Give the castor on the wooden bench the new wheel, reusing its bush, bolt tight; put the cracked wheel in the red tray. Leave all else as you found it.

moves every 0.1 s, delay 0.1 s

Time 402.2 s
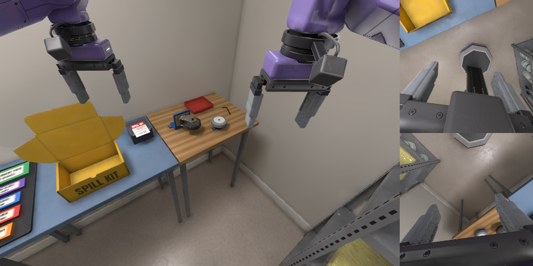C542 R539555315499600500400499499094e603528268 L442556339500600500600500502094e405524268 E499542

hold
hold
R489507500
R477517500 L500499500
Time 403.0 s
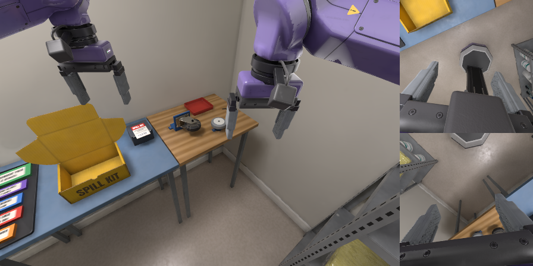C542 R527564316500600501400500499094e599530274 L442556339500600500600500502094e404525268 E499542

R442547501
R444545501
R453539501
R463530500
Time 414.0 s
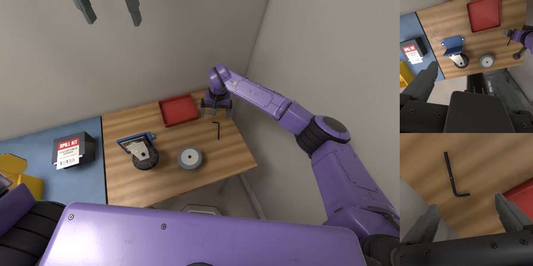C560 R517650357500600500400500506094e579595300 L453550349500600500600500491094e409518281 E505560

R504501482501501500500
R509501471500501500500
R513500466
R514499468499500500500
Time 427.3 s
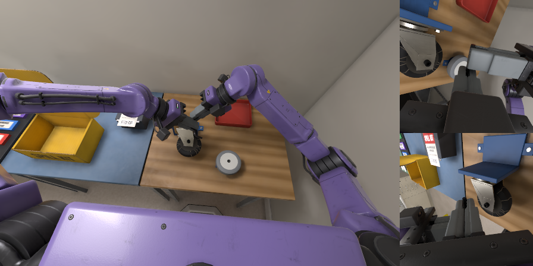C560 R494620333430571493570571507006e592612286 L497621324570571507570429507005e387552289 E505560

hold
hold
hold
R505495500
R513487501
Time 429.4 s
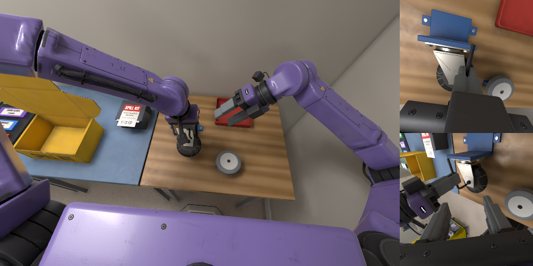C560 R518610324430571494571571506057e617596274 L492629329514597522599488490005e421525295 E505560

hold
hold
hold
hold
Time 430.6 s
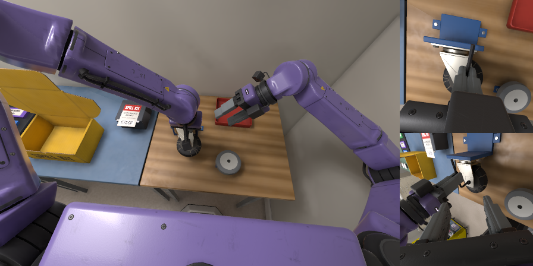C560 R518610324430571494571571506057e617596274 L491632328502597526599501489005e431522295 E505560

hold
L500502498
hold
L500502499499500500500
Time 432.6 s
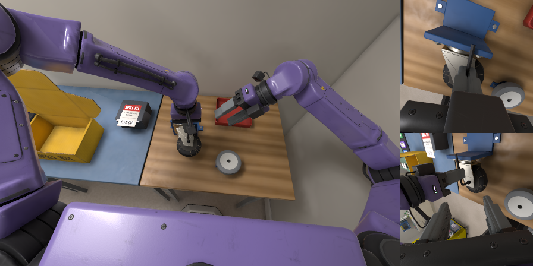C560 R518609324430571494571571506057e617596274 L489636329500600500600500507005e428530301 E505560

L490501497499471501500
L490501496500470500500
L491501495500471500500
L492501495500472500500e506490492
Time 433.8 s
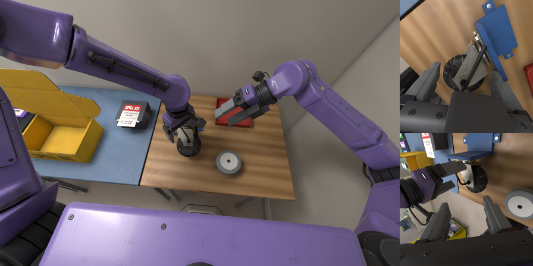C560 R518610324430571494571571506057e617596274 L483636327499600499573501569087e431523296 E505560

hold
hold
hold
R502503502506498495493 L482500488500500499500
R504505505511497490500 L466501475
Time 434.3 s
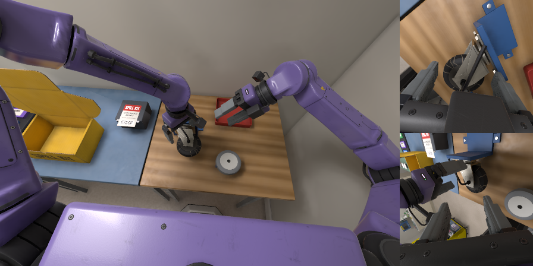C560 R518610324430571494571571506054e617596274 L483636327499600499573501569094e431523296 E505560

R505508507516495486500 L457500461
R505508508518495484500 L462500453500501499500e473483473
R506508509519495483500 L480499448500502500500e488483476
R508508510520495483500 L500500447
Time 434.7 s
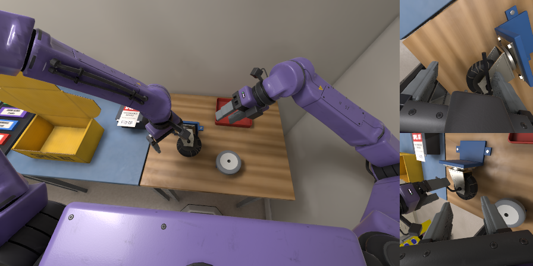C560 R520612326441580504579558520050e617593276 L472636315501600500573500569094e424519290 E505560

R509508510520495483500 L523500455499502501500
R509508510520495484500 L540500468499502501500
R509508510519495484500 L549500489499502500500e539502511
R508508511519495484500 L550500511e533511519
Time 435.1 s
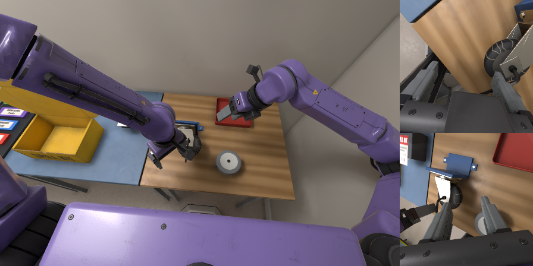C560 R522615330456588519586536535050e617588278 L478636302500600500574500567094e429514285 E505560

R507507511520495484500 L539500532500502499500e518518524
R507507511520495484500 L523500547500502499500e504521525
R507507511520495485500 L500500552500502499500e487520520
R508507511520496485500 L479500548500502499500e474516514
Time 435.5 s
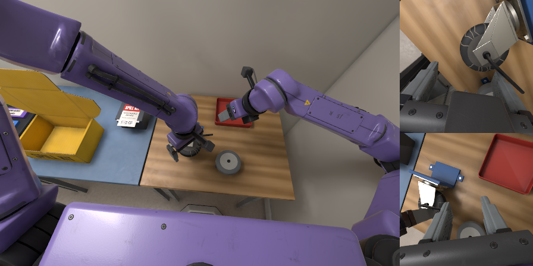C560 R525617333469588536588512546050e617585279 L489636311500600500576501565094e437518291 E505560

R508507511521496485500 L460499533500502500500e463509503
R508506511521496486500 L448499514e458502492
R508507511521496486500 L448499490501502500500e460494482
R508507510521496486500 L457500470e468488476
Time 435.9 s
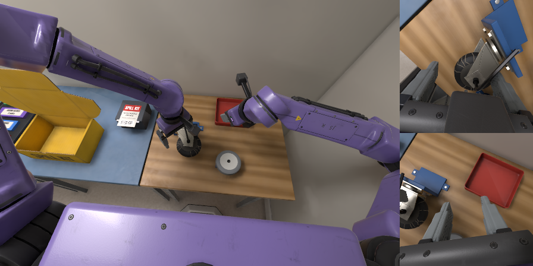C560 R528620337481582554586487550050e617583279 L478636321500600499577500564094e427522294 E505560

R509507509522496486500 L477500454500502500500e485484476
R510507508522496487500 L497500448500502501500e504483481
R511508508522496487500 L520499453
R511509507522496487500 L538499465500502501500
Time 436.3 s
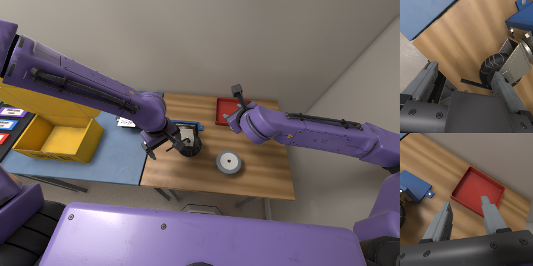C560 R531622340490569572580463547050e618583279 L471636308501600500578499562094e420518287 E505560

R511510505522496488500 L549500487
R511510503522496488500 L551500508499502500500e536509519
R511510500522496488500e504514491 L541500530e521517524
R509509497523496488500 L526500544499502499500e506522525
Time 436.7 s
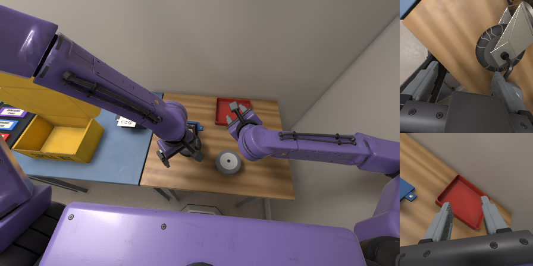C560 R534625342494551586571442539050e618585278 L485636304499600500579501561094e432515288 E505560

R507507492523496487500 L503500551500502499500e490520520
R504505486523497487500 L482500549500502499500e476517514
R501503477522497487500 L462500536500502500500e464510503
R497502469521498486500 L450499518500502500500e458504493
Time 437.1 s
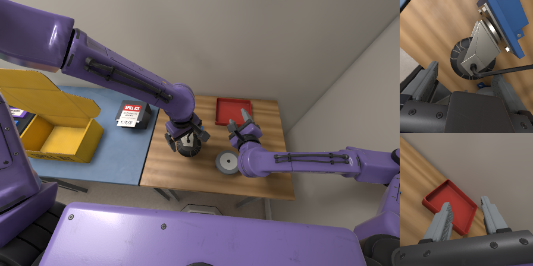C560 R536627339496529596561425525050e619590275 L486635319500600499581500559094e431522295 E505560

R492501457520498485500 L448500494e458496483
R487500447519500484500 L455499473501502500500e464489476
R481501439516501483500e479548494 L473499456e481485476
R476503435513502483500e473560486 L493499448500502500500e499482480
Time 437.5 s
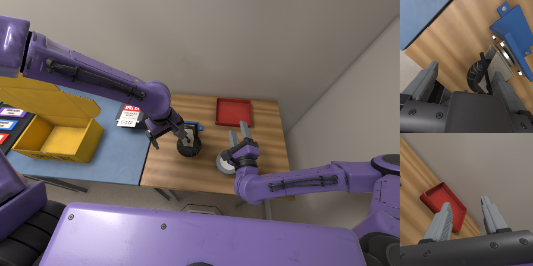C560 R534628325497508600546412508050e617597274 L471635318501600500582500558094e419522291 E505560

R469507436510503483500 L517499451500502501500e520484490
R462512441507504483500 L535500462
R454518451504505484500 L548500483500502501500
R446523461502506484500 L551501504499502500500
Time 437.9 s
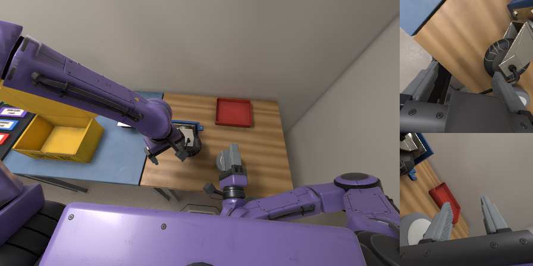C560 R524630306500497600529404497050e607616269 L476635304500600500583500556094e422517287 E505560

R440528474500505484500 L543500527e527515523
R437531485498505485500 L529500543499502499500e511521525
R436533496496504486500 L507500551e493521521
R439533504495503488500 L485500551500502499500e479518514
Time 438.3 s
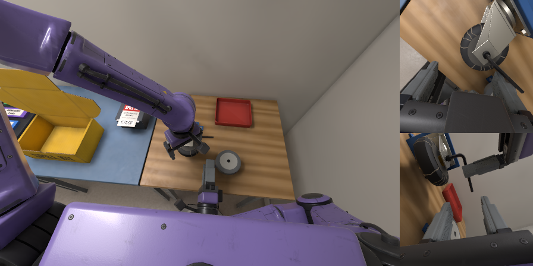C560 R506639298507496600512401496050e587635259 L488635311499600499584501554094e432520293 E505560

R448529508496502490500 L465500539e466512503
R460523508497501493500 L452500522501502500500e458506493
R476514505 L449500497501502500500
R488507503498499498500 L454499476
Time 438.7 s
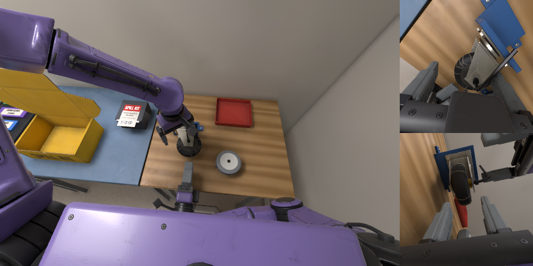C560 R490648299510499600501400499050e568641256 L478635323500600499585500553094e424524295 E505560

L471499458500502500500
L490499449e493484480
L514499451500502501500e514485491
L532500460500502501500
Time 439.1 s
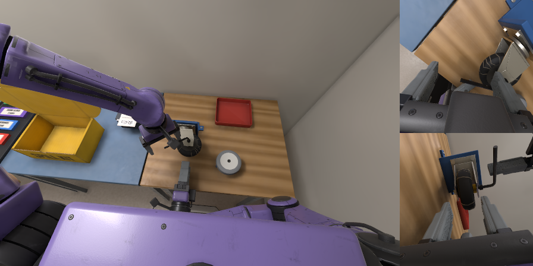C560 R488649300509500600500400500050e566641258 L469635311501600500586499551094e415521288 E505560

L546500480
L551500500499502500500
L546500523499502500500e531513523
R500500500 L533500540e517519524
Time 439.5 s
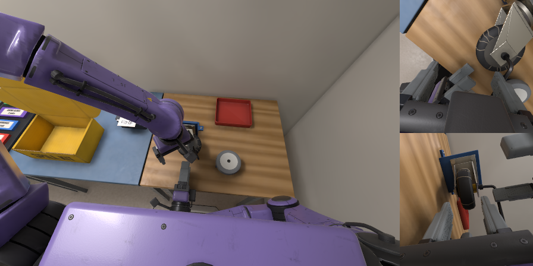C560 R488649300509500600500400500050e565640258 L482635305499600500587501549094e426518290 E505560

L511500550500502499500e498521521
L489500552500502499500e483519514
L467499541e468513504
L453499525500502500500e459508494
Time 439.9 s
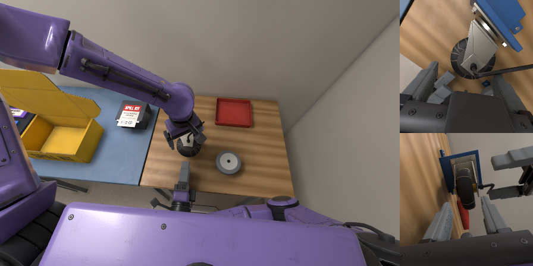C560 R488649300509501600500400501050e565640257 L486635320500600499588501547094e428524296 E505560

L448499501e456500483
L452500479500502500500e459494476
L468500460e472489475
L486500450500502500500e488485479
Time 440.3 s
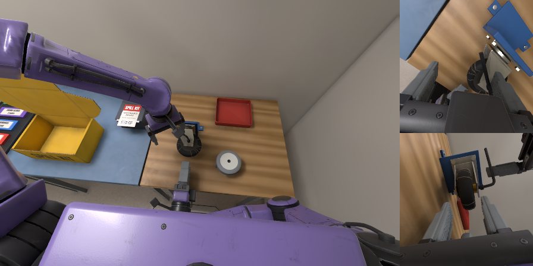C560 R488649300509501600500400501050e566640257 L471635320500600499589500546094e415525293 E505560

L511499450e511484489
L530499458500502501500e530485500
L545499477500502501500e542492511
L551500497e544501518
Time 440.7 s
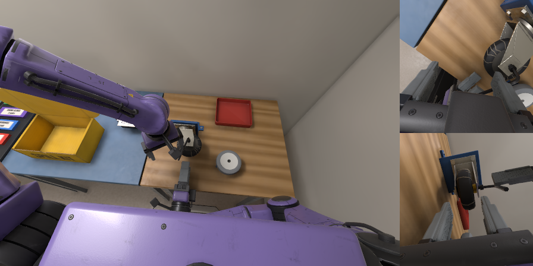C560 R488649300509500600500400500050e566640258 L474634306500600500590500544094e415521288 E505560

L547500520499502500500e535510522
L536500538499502499500e522517523
L514500549e503519520
L493500552500502499500e487519514
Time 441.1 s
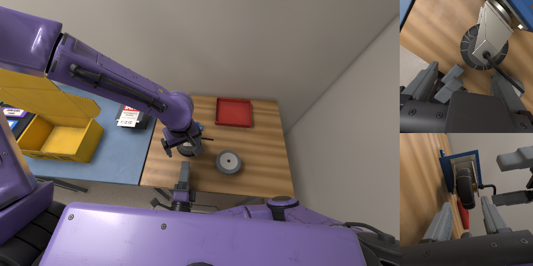C560 R488649300509500600500400500050e565641258 L487634312499600499591501542094e427522294 E505560

L470500543e471514504
L457500530501502500500e463510496
L463500516e469505493
L477500506e481502495
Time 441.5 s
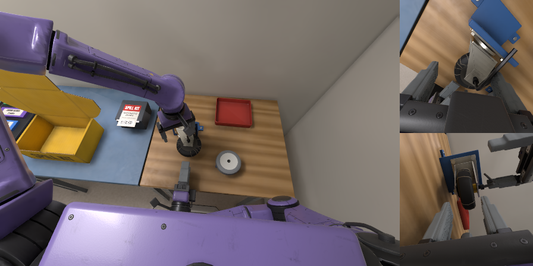C560 R488649300509501600500400501050e566640257 L479634325500600499591500540094e421527297 E505560

Le493500498
L499499500500500500500
hold
hold
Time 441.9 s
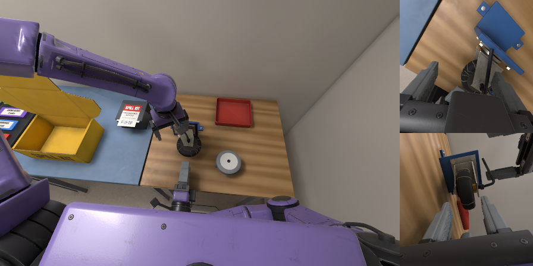C560 R488649300509500600500400500050e565641258 L475634326500600500592500540094e416528296 E505560

hold
hold
L513500495500496500500
L526501490500493500500
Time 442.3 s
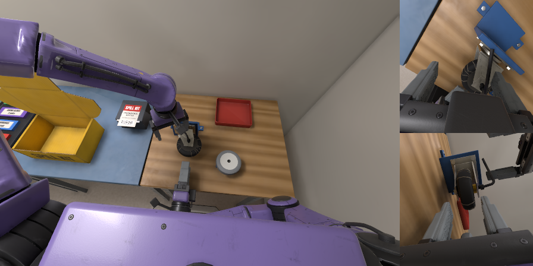C560 R488649300509500600500400500050e566640258 L475634326500600500592500540094e416528296 E505560

L538502486500490500500
L540503485500489500460
L532507488500491500460e533498506
L521512492500494500460e524503506
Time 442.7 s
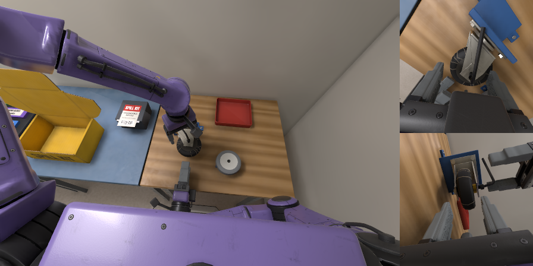C560 R488649300509500600500400500050e565640258 L486635322500600500587500549061e426526297 E505560

L509517496500497500480e515507508
L503518498e510507507
L501513500
hold
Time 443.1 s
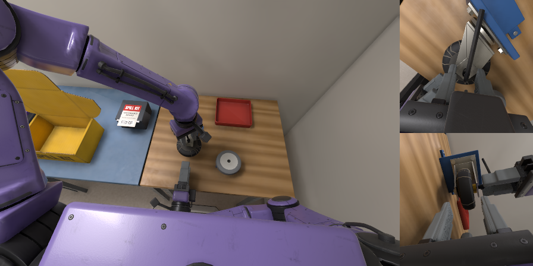C560 R488649300509501600500400501050e566641257 L490640320500600500585500553034e433527299 E505560

hold
hold
hold
L499500500500500500466
hold
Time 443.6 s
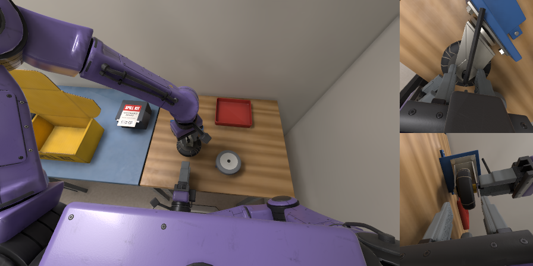C560 R488649300509500600500400500050e566640258 L490641320500600500585500553034e433527300 E505560

L500500500
hold
R500500504 L500495500
R501500512 L500486500
R502500521 L500477500
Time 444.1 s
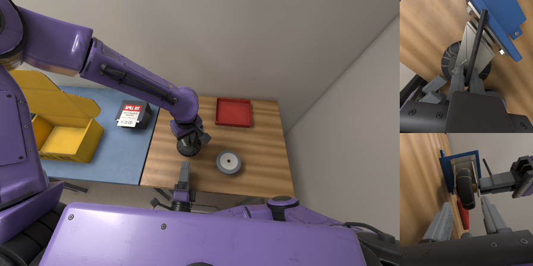C560 R488649300509501600500400500050e566640258 L490641320500600500585500553012e433527300 E505560

R502500526500501500500 L500472500
R502500527 L500470500e487489489
R502499526 L500470499e486490489
R502499521 L500470499e487491489
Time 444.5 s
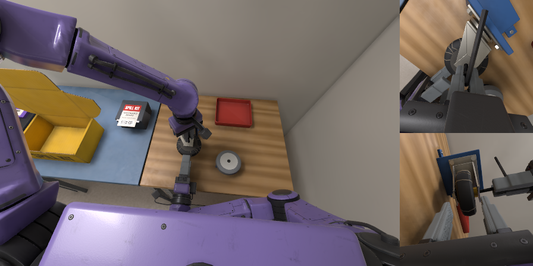C560 R488649307509500600500400500050e566638263 L490633320500600500585500553012e430524296 E505560

L500471500e489491488
R501500506 L501476500e492493490
hold
hold
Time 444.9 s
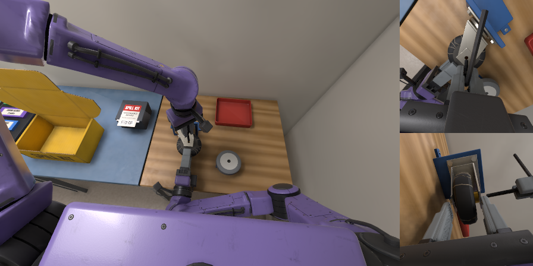C560 R489649312510500600500400500050e566637266 L490624320500600500585500553012e427521293 E505560

L500498500
hold
hold
hold
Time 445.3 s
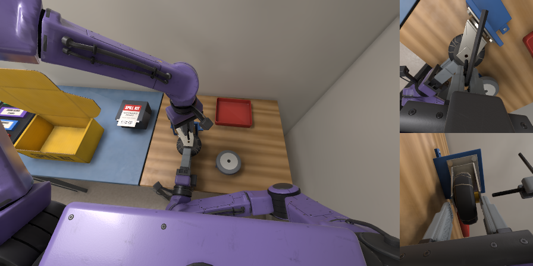C560 R489649312510501600500400501050e566636266 L490622320500600500585500553012e426520292 E505560

R500499500501500500460
R500499500500500500460
R500500500500500500460
R500500500500500500490
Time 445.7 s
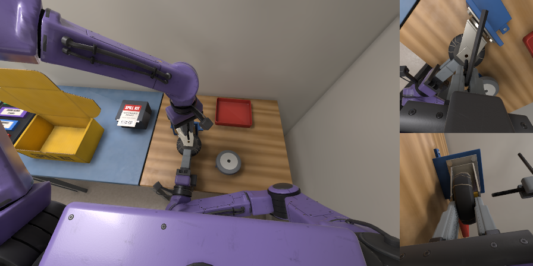C560 R489649312510500600500400500030e566636267 L490622320500600500585500553012e426520292 E505560

R500500498500500500490 L500500500500502500500
R499500488500500500490 L500499500500508500500
R498500477 L500499501500514500500
R497500467 L500498501500519500500
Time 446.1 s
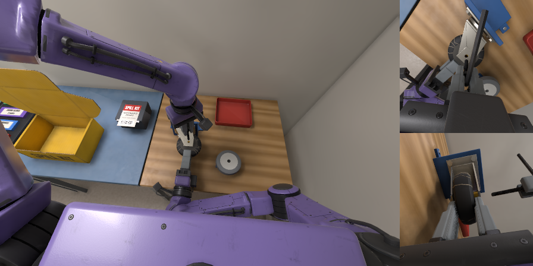C560 R489649311510500600500400500031e566637266 L490622320500600500587500549012e426521292 E505560

R497500462 L500498501500522500500
R500498461 L500498501500523500500e490510507
R506495464501501500500 L500498501500523500500
R523485476501504500500 L501498501500523500500
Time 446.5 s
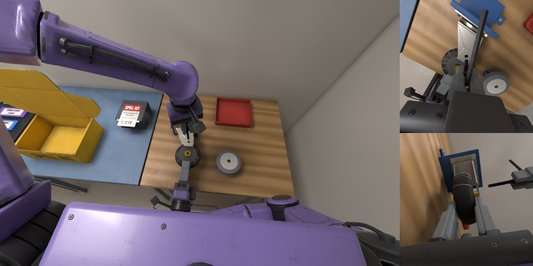C560 R488649299510501600500400501031e566640258 L490622321500600500596500527012e424523294 E505560

R542476488502507499500 L501498502500523500500
R558469499502509499500 L501498501500523500500
R568467504503510499500 L501499502500522500500
R572469506502511500500 L501499501500516500500
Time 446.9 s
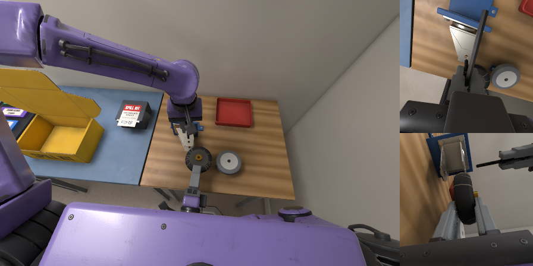C560 R501642295516500599500400500031e574642251 L490621321500600500600500502012e421526296 E505560

R574473507502512500500
R575479510500514500500
R577487512499515500500
R577496517496516501500
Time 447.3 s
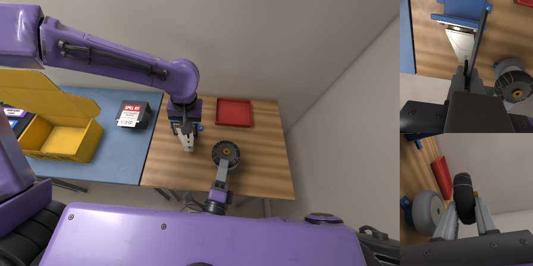C560 R524634297528500596500400501031e591638246 L490621321500600500600500491012e420527296 E505560

R576505522493516503500
R572509528490517505500e539472500
R568510534487517507500e534472507 Le497503501
R558508542485517509500e526472521 L499500500
